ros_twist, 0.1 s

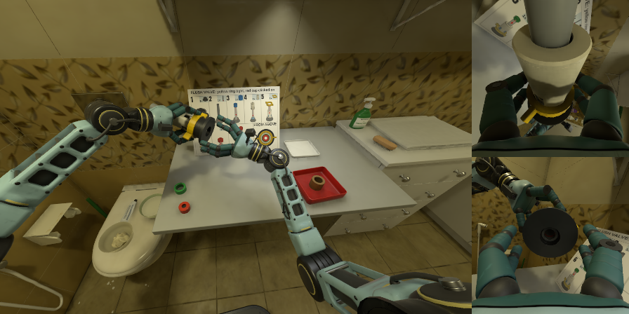R 579 -31 1039, 49 83 26, 79 -55 26, 99, tips 18 -58 132, 19 57 133, -19 56 132, -19 -57 132. L 621 39 1059, 53 -73 -44, 20 -40 89, 43, tips 19 30 130, 19 -28 131, -19 -43 131, -19 44 131. Base. Head -11 41. Camera 137 -16 1322, 73 -15 -66, -20 -98 0

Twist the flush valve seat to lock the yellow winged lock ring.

right_twist: {linear: {x: 0.004, y: 0.016, z: 0.004}, angular: {x: 0.00, y: 0.00, z: 0.00}}
right_gripper: {position: 0.104}
right_thumb: {thumb_x: 0.000, thumb_y: 0.000, thumb_z: 0.000}
right_index: {index_x: 0.000, index_y: 0.000, index_z: 0.000}
right_middle: {middle_x: 0.000, middle_y: 0.000, middle_z: 0.000}
right_ring: {ring_x: 0.000, ring_y: 0.000, ring_z: 0.000}
left_twist: {linear: {x: -0.004, y: -0.002, z: 0.005}, angular: {x: 0.00, y: 0.00, z: 0.00}}
left_gripper: {position: 0.028}
left_thumb: {thumb_x: 0.000, thumb_y: 0.000, thumb_z: 0.000}
left_index: {index_x: 0.000, index_y: 0.000, index_z: 0.000}
left_middle: {middle_x: 0.000, middle_y: 0.000, middle_z: 0.000}
left_ring: {ring_x: 0.000, ring_y: 0.000, ring_z: 0.000}
cmd_vel: {linear: {x: 0.000, y: 0.000}, angular: {z: 0.00}}
head: {pan: 0.00, tilt: 0.00}
